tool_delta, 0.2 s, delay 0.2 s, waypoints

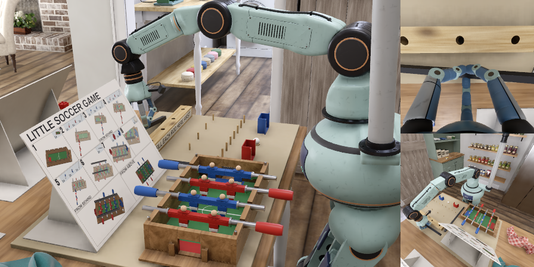R -193 595 1496, 17 98 -6, -74 8 -67, 9, tips 0 -10 144, 5 1 146, -21 9 146. Base. Camera 661, -1 39 92, 100 2 0

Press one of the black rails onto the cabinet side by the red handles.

R500502484501500500509t500520487i471486474m533484478 B500500500
